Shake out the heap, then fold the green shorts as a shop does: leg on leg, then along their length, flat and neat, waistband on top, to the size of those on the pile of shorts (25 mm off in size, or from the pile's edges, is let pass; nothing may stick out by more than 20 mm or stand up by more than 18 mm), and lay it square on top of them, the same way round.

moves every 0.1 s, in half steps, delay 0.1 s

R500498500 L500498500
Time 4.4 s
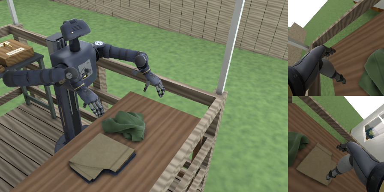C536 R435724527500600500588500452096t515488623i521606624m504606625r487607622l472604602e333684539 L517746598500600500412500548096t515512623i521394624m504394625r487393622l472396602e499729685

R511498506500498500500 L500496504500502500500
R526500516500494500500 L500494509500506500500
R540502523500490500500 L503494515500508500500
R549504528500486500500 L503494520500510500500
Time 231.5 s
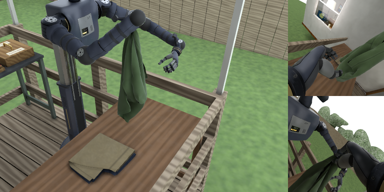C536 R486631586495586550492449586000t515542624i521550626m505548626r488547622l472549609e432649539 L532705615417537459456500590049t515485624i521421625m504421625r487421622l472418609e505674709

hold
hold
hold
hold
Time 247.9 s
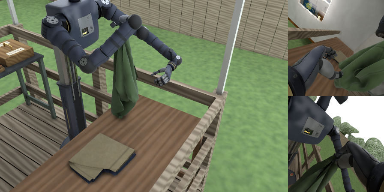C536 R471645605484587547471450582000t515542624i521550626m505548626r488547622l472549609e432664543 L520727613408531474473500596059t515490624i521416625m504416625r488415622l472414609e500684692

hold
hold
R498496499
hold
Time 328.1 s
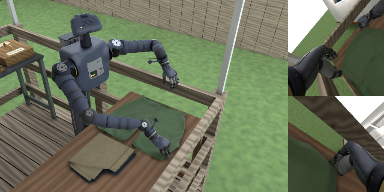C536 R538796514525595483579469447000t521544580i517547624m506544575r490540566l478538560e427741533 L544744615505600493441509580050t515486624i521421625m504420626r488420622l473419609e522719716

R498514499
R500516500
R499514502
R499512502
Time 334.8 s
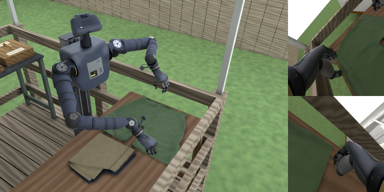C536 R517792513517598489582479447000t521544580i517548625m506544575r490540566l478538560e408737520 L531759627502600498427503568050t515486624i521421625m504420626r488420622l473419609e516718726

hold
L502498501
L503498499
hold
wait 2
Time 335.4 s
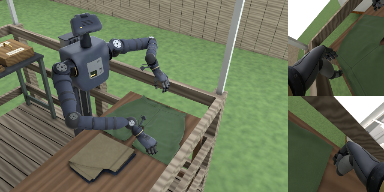C536 R517792513517598489582479447000t521544580i517548625m506544575r490540566l478538560e408737520 L531759627502600498427503568050t515486624i521421625m504420626r488420622l473419609e516718726

R500496500 L500494500
R500486500e502488501 L500486500e500486500
R500474500e500474500 L500474500e499472502
R500462500e500464500 L499462502e499462502
R497452501e500460500 L497452501e500460500
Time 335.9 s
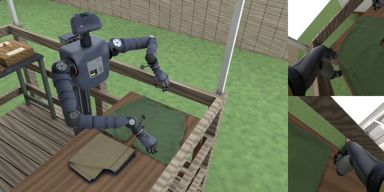C536 R517788513517598489582479447000t521544580i517548625m506544575r490540566l478538560e409732520 L531755627503600498427503568050t515486624i521421625m504420626r488420622l473419609e516713726

R500442500e499452497 L498444499e501456498
R500448500e501456498 L500450500e501456498
R500460500e500462500 L500458500e500462500
R498462499e500464500 L500460500e500464500
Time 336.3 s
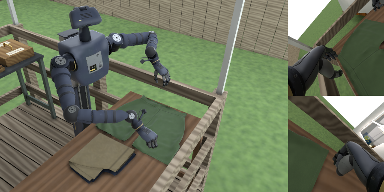C536 R517777513517598489582479447000t521544580i517548625m506544575r490540566l478538560e408722519 L531744627503600498427503568050t515486624i521421625m504420626r488420622l473419609e516703726

R500462500e500464500 L500462500e500464500
R500462500e500466500 L500464500e499464502
R500462500e501466503 L500464500e499466502
R500458500e499460502 L500458500e500460500
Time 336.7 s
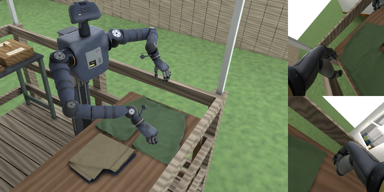C536 R517769513517598489582479447000t521544580i517548625m506544575r490540566l478538560e408714519 L531736627503600498427503568050t515486624i521421625m504420626r488420622l473419609e516696726

R500458500e500458500 L500456500e500456500
R500460500e500462500 L500458500e500460500
R498460499e500464500 L500460500e500464500
R500460500e499464502 L500462500e500464500
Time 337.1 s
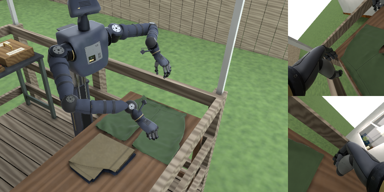C536 R517761513517598489582479447000t521544580i517548625m506544575r490540566l478538560e408706519 L531728627503600498427503568050t515486624i521421625m504420626r488420622l473419609e516687726

R500460500e499462502 L500460500e499462502
R499464502e501462503 L498462499e499460502
R499472502e501468503 L498472499e499464502
R500486500 L500486500
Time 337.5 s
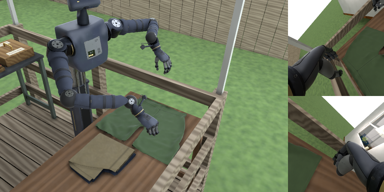C536 R517753513517598489582479447000t521544580i517548625m506544575r490540566l478538560e409697520 L531720627502600498427503568050t515486624i521421625m504420626r488420622l473419609e516678726

hold
R500498500 L500498500
hold
hold
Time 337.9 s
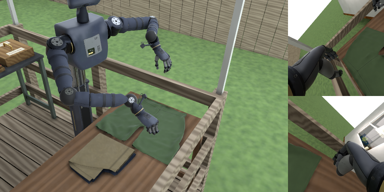C536 R517752513517598489582479447000t521544580i517548625m506544575r490540566l478538560e408697520 L531719627502600498427503568050t515486624i521421625m504420626r488420622l473419609e516678726

hold
Rt500501504i500505501m500500501
Rt499496522i499521504m499502515r500498508l500499502
Rt496476541i500541504m498516537r499505532l501497518
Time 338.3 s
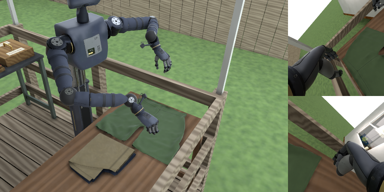C536 R517752513517598489582479447000t521544583i517550625m506543575r490540566l478538560e408697520 L531719627503600498427503568050t515486624i521421625m504420626r488420622l473419609e516678726

Rt495452538i502549499m498549547r497536553l498516542
Rt495449521i503532497m499558534r498565545l494552544
Rt498468504i504519495m500540513r499560522l492564524
Rt499485498i503508498m500521501r500530503l497546502
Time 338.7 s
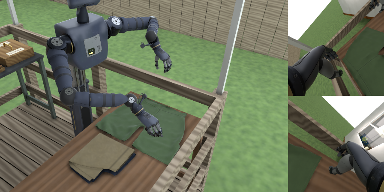C536 R517752513517598489582479447084t516497625i519600626m504593626r488585623l474568609e408697520 L531719627502600498427503568050t515486624i521421625m504420626r488420622l473419609e516678726

Rm500509499r500512498l499522493
Rt500496499m500506500l501509496
hold
R497498501t500501500i500499500m500499500r500499500l500501499 Lm500501500
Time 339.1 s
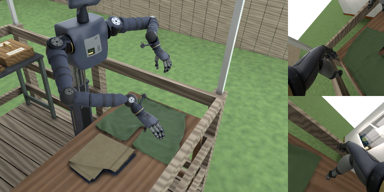C536 R517752513517598489582479447096t515488623i521606624m504606625r488606622l472603603e408697520 L531719627502600498427503568050t515486624i521421625m504420626r488420622l473419609e516678726

R488498510r500499500 L495504504
R474498520502500501500t500503501i500497501m500497500r500497500l500499501 L490514511i500501500r500501500
R463498528501500503500l500499501 L487522516500498500500t500499500
R456498533501500503500t500504501i500495501m500497500r500497500 L486526518i501500500
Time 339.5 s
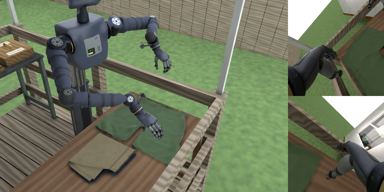C536 R513752515517598489582480447096t515490624i521604625m504604625r488604622l472603603e404698518 L530722628502600498426503568050t515486624i521421625m504421626r488420622l473419609e515677728

R451500538t500506501i500496501m500499500r500497500l500497502 L484530519498498499500i500501500
R447504540t500515503i500493502m500498501r500494500l500495503e463504492 L484534519498496499500m500501500l500501500
R444506543503500504500t500503500i500497500m500495500l500497502 L482538522500496500500t500499500
R439508547t500502499i500497499r500495500l500497502 L479540523r500501500
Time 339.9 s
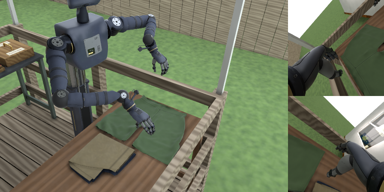C536 R502753524516598489582481447085t515500626i521598627m504602626r488599621l472599605e396699517 L527729632503600497425504566049t515485624i521422625m504422626r488421622l473419609e512675732

R435510552503500504500r500496500l500497502 L478544525500496500500t500495500i500503500m500502500
R432512553t500501499i500498499m500495500r500495500l500496502 L477548526t500499500i500501500m500501500r500502500l500501500
R431516554503500504500t500504500i500495500m500495500r500495500e461510498 L477550526500496500500t500495500i500503500m500502500
R428518555t500505500i500494500m500492500r500495500l500495502e462508498 L476552528500496500500t500501500i500501500m500501500l500502500
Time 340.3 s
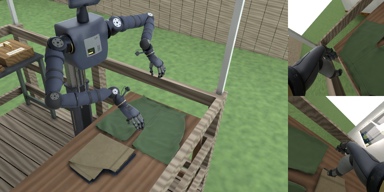C536 R487756535514599491583483446080t515500624i521594625m504596625r488593621l472594607e387702516 L522740638503600497423504564044t515482624i521424625m504423626r488422622l473420609e509674735

R428520555503500504500t500505500i500494500m500495500r500495500 L476556528498496499500
R427524557503498504500t500508500i500494500m500493500r500495500l501493501 L476556528498496499500t500501500m500501500r500501499
R426526556502498505500t500505500i500494500r500495500 L476558528500496500500
R426526556502500505500t500507500i500492500m500492500r500492500l500493500e467518512 L474558527501494498500r500501500
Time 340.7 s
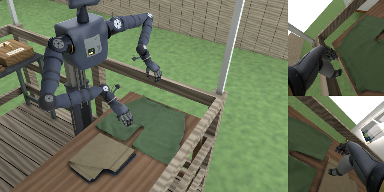C536 R471761548512599492583486447065t515507624i521587625m504588625r488587621l473587609e378706518 L517752644504600496421505562043t515482624i521425625m504424626r488424622l473422609e508676736

R429528553503500504500m500495500r500495500l500495500e468518513 L475558526
R432530553503500504500t500504500i500495500m500495500r500495500l500494500e468520515 L478558525498496499500
R433532551503500504500t500504500i500495500m500495500r500495500l500495500e469522516 L478558525
R436532550t500504500i500495500m500495500e470524518 L478558525500496500500
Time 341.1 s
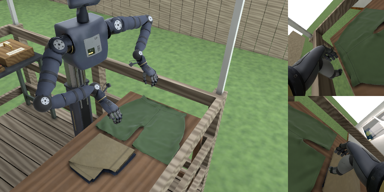C536 R456767559509599494584489446053t515512624i521579625m504581625r488580621l473580609e371710521 L512766650505600496419506559043t515482624i521425625m504425626r488424622l473422609e507681736

R439536547501500503500t500504500i500497500m500495500r500497500e471526521 L479556523501496498500
R441542544t500502500m500499500e473524522 L480552521
R445546541501500503500t500512498i500494499m500497499e475522521 L481550519500498500500
R449548537t499502500i500499500m500499500e477522522 L482548518498496499500
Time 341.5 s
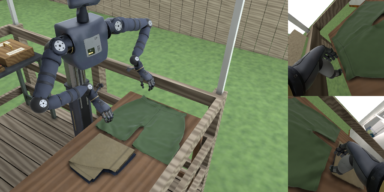C536 R442776570508600495584490446044t516517624i521575625m504576625r488577621l472578609e365715525 L507778655505600496418507557043t515482624i521425625m504425626r488424622l473422609e506687735

R456546533502500501500t500506500i500497500m500497500e480522521 L485544517
R458544532502500501500t500496501i500503501m500500501e483520520 L485540515500498500500
R463540528m500501500 L488536514500498500500
R469538525 L489532512
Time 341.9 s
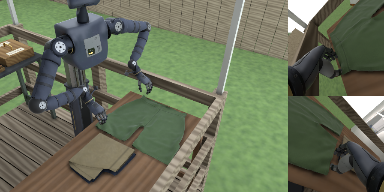C536 R432787577507600495584492446038t515521624i521574625m504574626r488577621l472578609e361720530 L504788658506600495417507555043t515482624i521425625m504425626r488424622l473422609e504693734

R474532520 L490528511500498500500
R477526518 L492522507
R486516510502500501500 L495512504
hold
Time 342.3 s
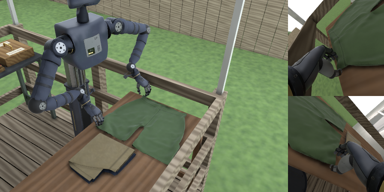C536 R427794581507600496584492446041t515519624i521575626m504576625r488577621l472578609e359722533 L502794660506600495416507554043t515482624i521425625m504425626r488424622l473422609e503696734

L500498500
hold
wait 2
R500502500 L500502500
R500508500 L501506498
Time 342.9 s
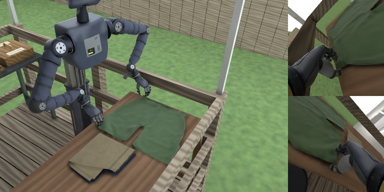C536 R427794581507600496584492446041t515519624i521575626m504576625r488577621l472578609e359722533 L502794660506600496417507555043t515482624i521425625m504425626r488424622l473422609e503697734

R500512500499500502500 L499512497501498498500
R500514500 L499514497
R502516501 L498514499
R502514501 L498514499
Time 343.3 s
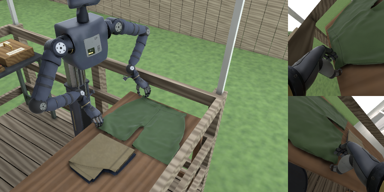C536 R427797581506600496584493446041t515519624i521575626m504576625r488577621l472578609e359723534 L502797660507600496416508554043t515482624i521425625m504425626r488424622l473422609e502700733

R500512500 L499512497
R500510500 L499508497
L498504499
hold
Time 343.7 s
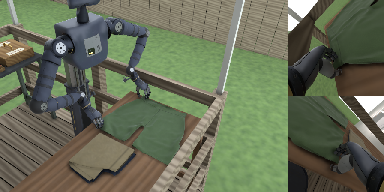C536 R427800581506600496584493446041t515519624i521575626m504576625r488577621l472578609e359724535 L501800660507600496416508554043t515482624i521425625m504425626r488424622l473422609e501702732

L500498500
hold
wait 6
R500502500e506500497 L500502500501500503500
R500506500502500501500 L500504500
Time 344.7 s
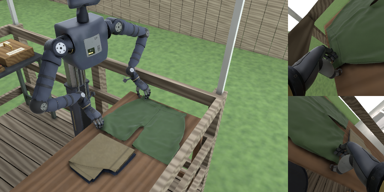C536 R427800581506600496584493446041t515519624i521575626m504576625r488577621l472578609e360724535 L501800660507600496416508554043t515482624i521425625m504425626r488424622l473422609e501702732

R500506500 L500506500
R500506500 L500506500
hold
hold
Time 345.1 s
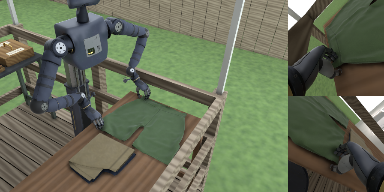C536 R427801581505600497584494446041t515519624i521575626m504576625r488577621l472578609e360724534 L501801660506600496416507554042t515482624i521425625m504425626r488424622l473422609e501702732

hold
Rt501499500
hold
Rt501499500 Lt501500501
hold
Lm500500499
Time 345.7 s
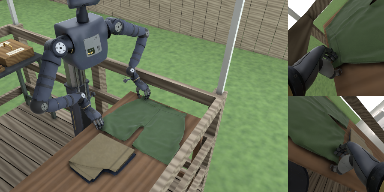C536 R427801581505600497584494446042t515519624i521575626m504576625r488577621l472578609e360724534 L501801659505600496416506554042t515482624i521425625m504425625r488424622l473422609e502702732

Rt501499501
R500504500500500500500 L500506500502500501500
R500504500503500504500t501498501 L500504500503500504500
R501504498502500505500 L502504501503500504500m500500501
R501504498502500505500 L502504501504500505500
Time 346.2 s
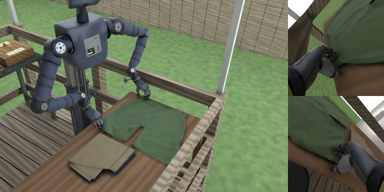C536 R427801581503600498584496446041t515519624i521575626m504576625r488577621l472578609e361724534 L501801659503600498416504554042t515481625i521425625m504425625r488424622l473422609e502701731

R500502500503500504500 L500504500503500504500
hold
hold
R498504499t500501500 L499506502
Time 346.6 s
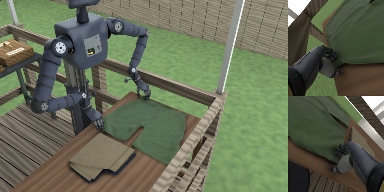C536 R427801581502600499584498446043t516517625i521575626m504575625r488577621l472578609e361724534 L501801659502600499416502554042t515482625i521425625m504426625r488424622l473422609e502701731

Lt500500499
Lm500498500
Rm499500501 Lm500498501
Rt499502499i500500499
Rt499503499i500499499l500499500 Lr500501500l500502500
R500504500t500505499i500498500m500499500r500493500l500494500 Lt500497500i500501500m500500501r500506500l500507500
R501504498t501512498i500493499m500497499l500494500 L500506500t500486498i500507499m500503499
R502504496t502522495i500488498m500495499 L503506499t500498500i500501500m500501500
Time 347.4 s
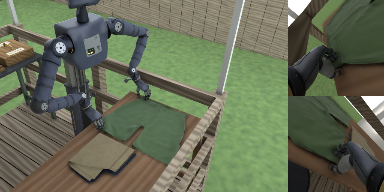C536 R427801581502600499584498446038t515521624i521574625m504574625r488573622l472575609e361724534 L502801659502600498416503554040t516480624i521426625m504426625r488427622l472426609e502701731

R502504496t500501500i500499500m500499500l500498500 L503506499t501486497i500508499m500504499r500503500l500503500
R503502499t500509498i500494499m500496500r500497500l500497500 L502504501t500502501i500502501m500502501r500501500l500500501
R503502499t502520493i500487497m500492499r500496500l500496500 L503504499t500499501i500500501m500499501r500501500l500501500
R504504497500500500500t504534484i500481494m500489497 L503506499t501485496i500509498m500504499r500502500l500502500
